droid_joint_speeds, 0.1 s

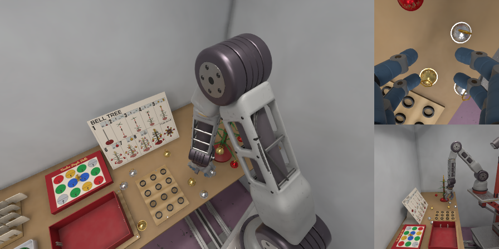R joints 10 36 142 60 -13 95, 573 -113 120, 10 -22 -97, -97 -25 -5, 45, tips 19 -30 146, 18 31 146, -18 31 146, -18 -30 146. Torso joints 521. Base. Camera 360 223 939, 43 -46 -78, -73 -68 0

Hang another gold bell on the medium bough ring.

[0.18, 0.09, -0.33, -1.30, 0.91, 0.75, 0.64, 0.000, 0.000, 0.000, 0.000, 0.000, 0.000, 0.000, 0.000, 0.000, 0.000, 0.000, 0.000, 0.000, 0.000, 0.000, 0.00]
